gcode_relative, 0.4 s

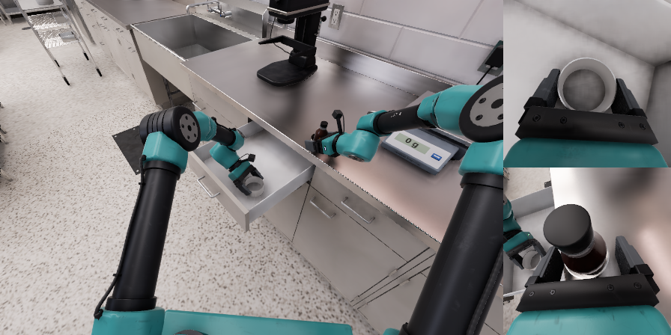R 712 -202 207, 71 50 -50, 57 -82 0, 85. L 622 37 28, -41 -71 -57, -86 51 0, 80. Camera 49 5 762, 67 5 -74, 7 -100 0

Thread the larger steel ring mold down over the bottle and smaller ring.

T1 G91 G1 X-19.7 Y-13.0 Z17.9
T2 G91 G1 X6.6 Y11.2 Z28.3 A0.0 B0.0 C0.0 S70.5
